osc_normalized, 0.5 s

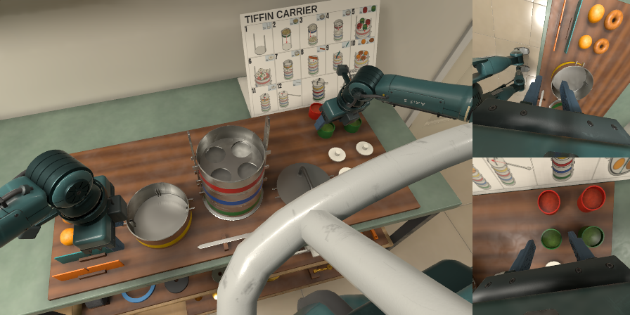R 578 -341 69, 31 0 -95, 4 -100 1, 66. L 397 247 195, 0 -1 -100, 99 -12 0, 36. Base. Camera 129 99 748, 52 -18 -83, -35 -94 -2

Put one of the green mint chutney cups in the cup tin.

[-0.009, 0.005, -0.139, 0.005, -0.013, -0.001, -0.05, 0.000, 0.000, 0.000, 0.000, 0.000, 0.000, 0.34, 0.000, 0.000, 0.000]
